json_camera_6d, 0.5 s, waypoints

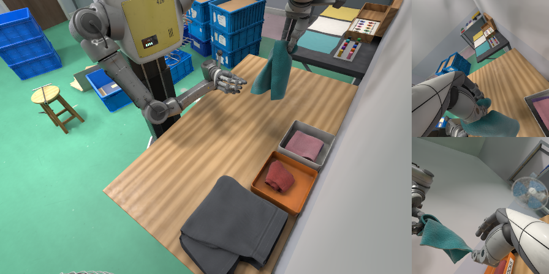R 141 -216 841, 86 36 -37, -51 45 -74, 31, tips 15 27 134, 25 74 136, 7 74 136, -11 75 132. L 277 -295 690, -7 69 72, -37 65 -66, 4, tips 17 -42 133, 24 -60 134, 6 -64 136, -11 -58 132. Base. Camera 1601, -7 -63 -78
{"right": {"position": [0.141, -0.216, 0.841], "rotation": [0.099, -0.818, -0.566, -0.506, 0.449, -0.737], "gripper": 0.031, "thumb": [0.015, 0.027, 0.134], "index": [0.025, 0.074, 0.136], "middle": [0.007, 0.074, 0.136], "ring": [-0.011, 0.075, 0.132]}, "left": {"position": [0.277, -0.295, 0.690], "rotation": [0.928, 0.310, -0.207, -0.366, 0.653, -0.663], "gripper": 0.004, "thumb": [0.017, -0.042, 0.133], "index": [0.024, -0.060, 0.134], "middle": [0.006, -0.064, 0.136], "ring": [-0.011, -0.058, 0.132]}, "base": [0.000, 0.000, 0.000]}

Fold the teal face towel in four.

{"right": {"position": [0.142, -0.217, 0.841], "rotation": [0.099, -0.818, -0.566, -0.505, 0.449, -0.737], "gripper": 0.031, "thumb": [0.015, 0.028, 0.134], "index": [0.025, 0.074, 0.136], "middle": [0.007, 0.074, 0.136], "ring": [-0.011, 0.074, 0.132]}, "left": {"position": [0.276, -0.295, 0.690], "rotation": [0.928, 0.309, -0.206, -0.365, 0.654, -0.663], "gripper": 0.000, "thumb": [0.018, -0.056, 0.128], "index": [0.024, -0.053, 0.132], "middle": [0.006, -0.057, 0.133], "ring": [-0.011, -0.057, 0.131]}, "base": [0.000, 0.000, 0.000]}
